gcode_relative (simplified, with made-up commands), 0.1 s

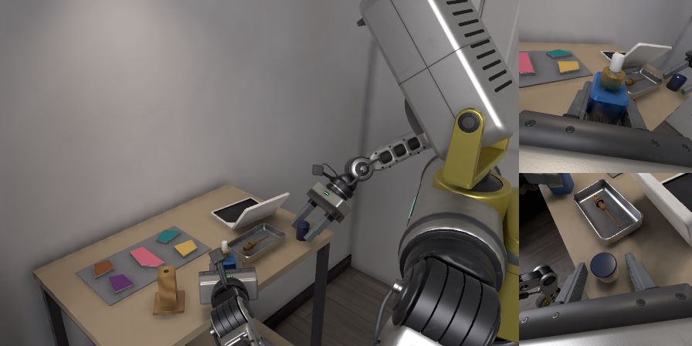R 374 -248 23, 47 59 -65, 78 -63 0, 59. L 470 -26 42, 53 -83 -17, -84 -54 0, 40. Base. Camera 76 648 627, 38 -82 -43, -91 -42 0

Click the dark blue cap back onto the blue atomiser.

T1 G91 G1 X0.0 Y0.0 Z0.0 A0.0 B0.0 C0.0 S22.5
T2 G91 G1 X0.0 Y0.0 Z0.0 A0.0 B0.0 C0.0 S30.0
